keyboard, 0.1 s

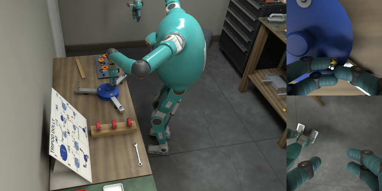R -2 977 2022, 0 100 0, -35 0 94, 40, tips 0 -29 145, 12 28 146, -12 28 146. L -137 1148 1407, 1 100 0, -10 0 100, 0, tips 0 9 129, 12 -13 131, -12 -2 128. Base. Camera 1187, 3 66 75, 100 -5 0

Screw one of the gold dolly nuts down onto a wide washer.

R> x1 L> s1 q1 thumb 0 3 2 index 0 -4 2
